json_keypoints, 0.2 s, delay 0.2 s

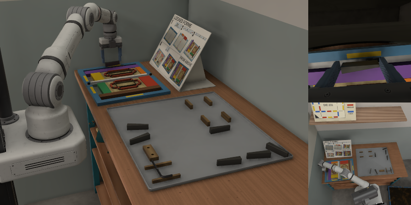R 475 604 56, 0 -1 -100, 100 -3 0, 79. Base. Camera -35 -1199 692, 35 83 -43, 92 -39 -1
{"arm": {"points": [475.8, 605.0, 175.8, 425.8, 605.6, 56.0, 525.1, 603.0, 55.7]}, "base": [0.0, 0.0, 0.000]}

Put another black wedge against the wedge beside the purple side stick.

{"arm": {"points": [475.8, 605.0, 159.1, 428.8, 605.5, 39.2, 522.1, 603.0, 39.0]}}
